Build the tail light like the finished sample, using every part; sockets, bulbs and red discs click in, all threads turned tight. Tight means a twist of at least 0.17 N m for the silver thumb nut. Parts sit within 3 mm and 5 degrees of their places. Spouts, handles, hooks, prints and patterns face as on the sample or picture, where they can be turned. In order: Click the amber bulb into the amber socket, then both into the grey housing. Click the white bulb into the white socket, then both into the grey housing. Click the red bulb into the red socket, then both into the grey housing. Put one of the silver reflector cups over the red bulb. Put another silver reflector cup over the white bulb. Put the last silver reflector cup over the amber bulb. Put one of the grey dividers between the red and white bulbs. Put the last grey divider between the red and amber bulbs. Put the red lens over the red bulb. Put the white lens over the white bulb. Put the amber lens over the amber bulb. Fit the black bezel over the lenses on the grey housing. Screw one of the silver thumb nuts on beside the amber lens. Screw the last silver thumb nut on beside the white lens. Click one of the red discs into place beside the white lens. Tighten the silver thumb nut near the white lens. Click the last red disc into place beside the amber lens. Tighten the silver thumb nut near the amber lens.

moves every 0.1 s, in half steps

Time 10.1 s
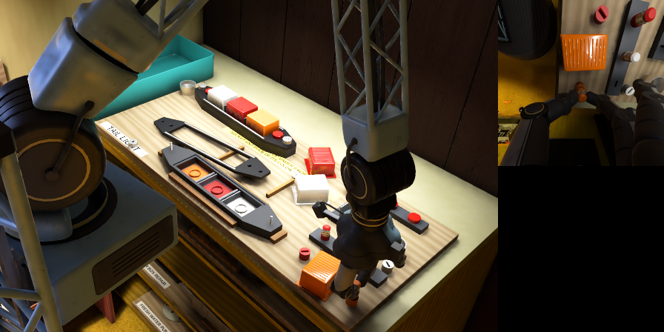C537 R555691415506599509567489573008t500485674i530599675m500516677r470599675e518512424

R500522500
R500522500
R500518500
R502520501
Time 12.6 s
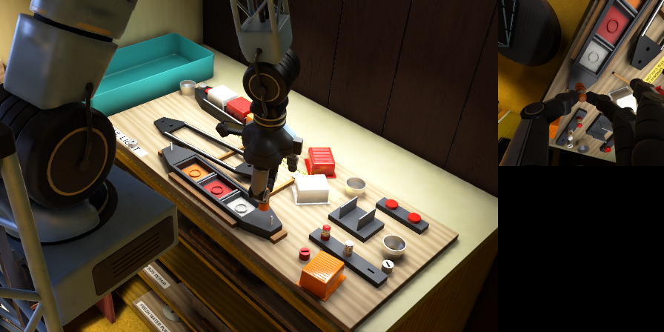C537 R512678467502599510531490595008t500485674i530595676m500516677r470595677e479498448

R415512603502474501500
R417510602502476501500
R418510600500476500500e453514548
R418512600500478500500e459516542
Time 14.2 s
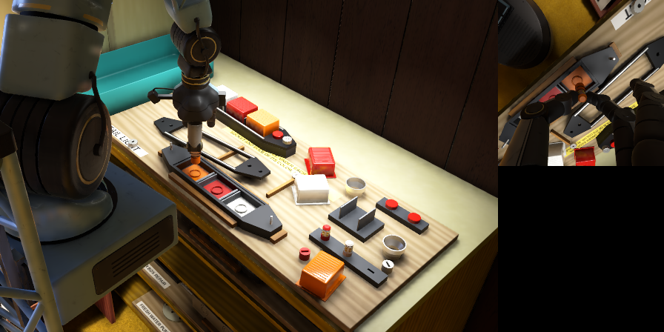C537 R475683510498599511499489599008t500485674i530595676m500516677r470595677e455505470

R494514494501498496500
R496522494501498496500
R499528497
R501528498
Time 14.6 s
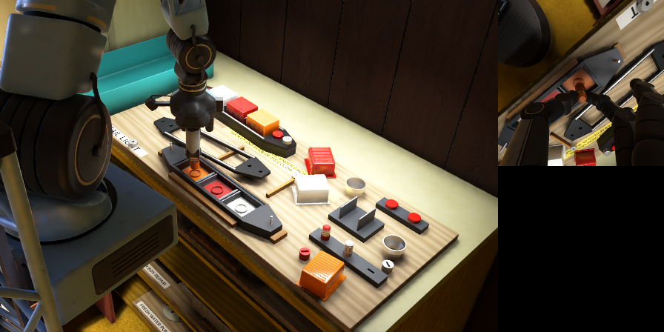C537 R474686509500599511498489599008t500485674i530595676m500516677r470595677e458507472

R500524500
R500518500
R501516498
R500512500
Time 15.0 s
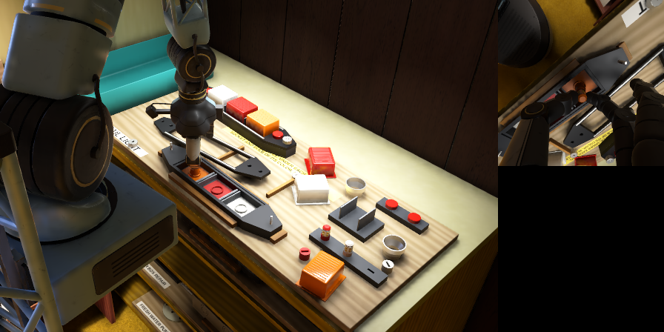C537 R474691509500599511498489599008t500485674i530595676m500516677r470595677e463510474

R500514500
R500518500
R500518500
R500518500
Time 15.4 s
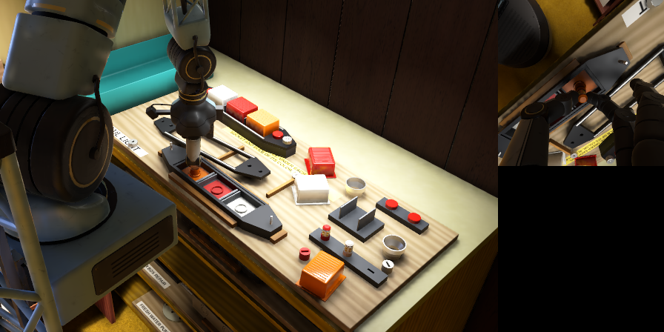C537 R474691509500599512498488599008t500486673i530595676m500517677r470595677e464510474

hold
R500518500
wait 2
R500520500
R500522500
R500524500
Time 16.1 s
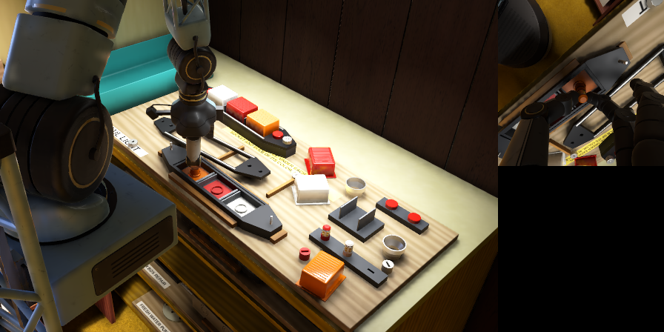C537 R474692509500599512498488599008t500486673i530595677m500517677r470595677e465511474

hold
hold
R499514502t500516493m500472487
R499506502t500503499m500494499
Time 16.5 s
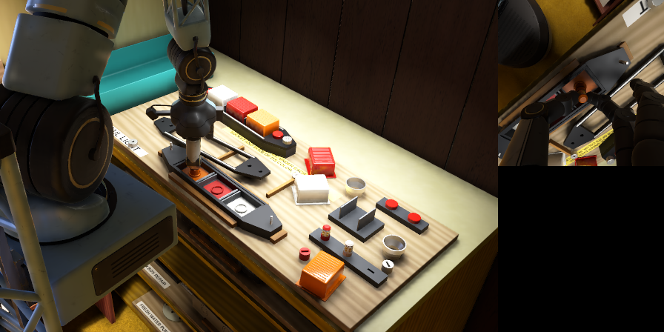C537 R474692509500599512498488599008t500486673i530595677m500517677r470595677e465511474

R499506502t500499500m500499500
Rm500499500
Rm500500499
Rt500499500
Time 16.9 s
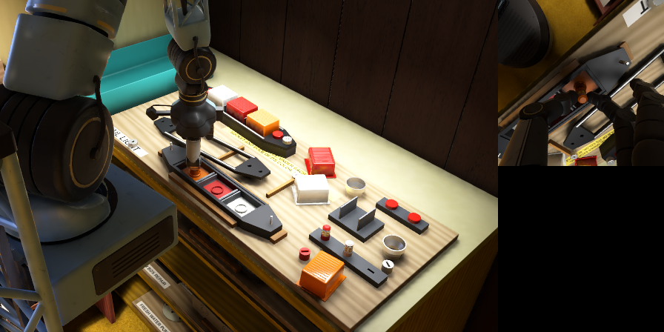C537 R474692509500599511498489599012t500483674i530595677m500519677r470595677e464511474

R500500500t500497500m500503500
R500496500t500496500m500504500
R500486500
R500476500t500496500i500508496r500508496
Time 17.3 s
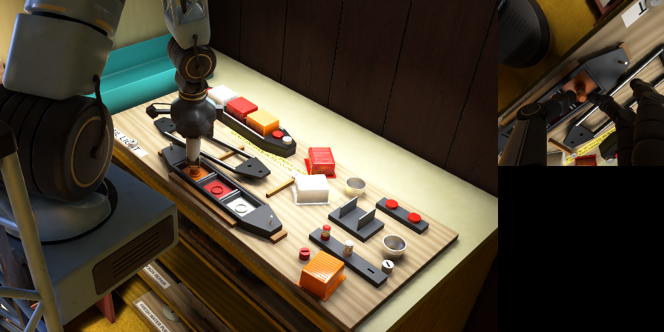C537 R474691509500599511498489599019t500480674i530595677m500522677r470595677e463510474

R500462500t500496501i500517491m500501501r500517491
R504454495t500494502i500518489m500503501r500518489
R528454478498504499500t500494502i500515490m500503501r500515490
R556462455498508499500i500511491r500511491
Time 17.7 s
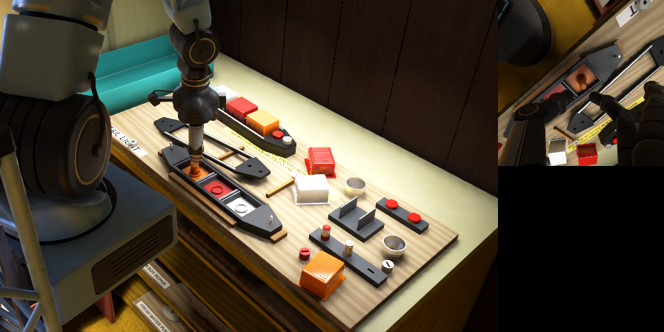C537 R476682508500599511498489599027t500475675i530613666m500525678r470613666e456504468

R584476434498514499500i500511491r500511491
R599486420498516499500t500498500e558486458
R605494414497518501500e565492460
R607494415497520501500e565494460
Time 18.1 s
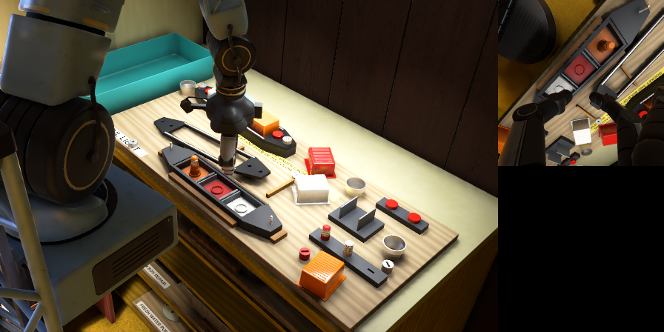C537 R498678491501599510511490599031t500472676i530624658m500526678r470624658e468500459

R607498415498522499500i500501499r500501499e564498464
R605500414498522499500
R605506414498522499500
R607508415496522499500
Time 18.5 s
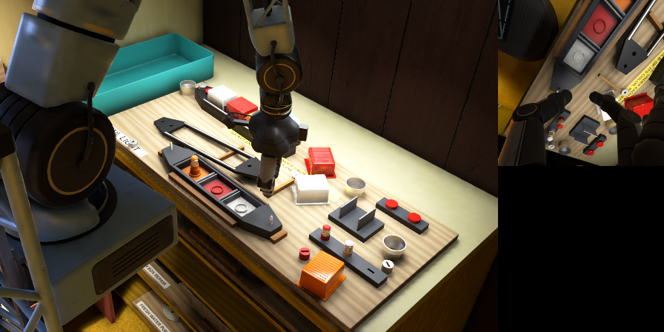C537 R520679473502600509527491596031t500472676i530624657m500526678r470624657e482500450

R607512415496520501500
R605514416497520501500
R605516416498520499500e567524475
R602518417498518499500e562526478
